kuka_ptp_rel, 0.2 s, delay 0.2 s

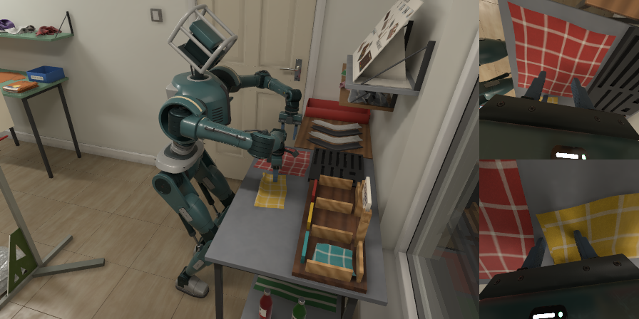R joints 84 5 -109 94 -99 72 -100, 373 42 773, 1 -2 -100, 21 -98 2, 56. L joints 66 67 -70 119 -93 86 -40, 386 260 875, -1 -16 -99, 100 0 -1, 50. Torso joints 344. Base. Camera 570 -1210 1629, -24 82 -52, 96 30 2

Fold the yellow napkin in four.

R: PTP_REL {A1 0.07, A2 0.39, A3 -0.07, A4 0.33, A5 -0.06, A6 -0.04, A7 -0.04}
R: GRIP(43.0)
L: PTP_REL {A1 -0.02, A2 0.04, A3 0.00, A4 -0.01, A5 0.01, A6 -0.03, A7 -0.05}
